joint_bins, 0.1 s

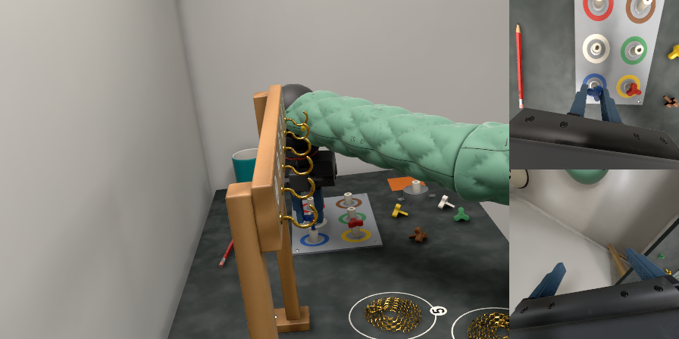R joints 127 20 -143 120 -71 44 -104, 637 -74 267, 0 0 -100, 0 100 0, 110. L joints 49 27 -28 55 46 -88 129, 993 436 56, 10 -13 -99, -82 -57 -1, 24. Torso joints 799. Camera 273 1122 499, 74 -59 -32, -66 -74 -15

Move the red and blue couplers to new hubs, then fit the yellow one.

128 128 128 128 128 128 128 255 128 128 129 128 127 128 131 0 128
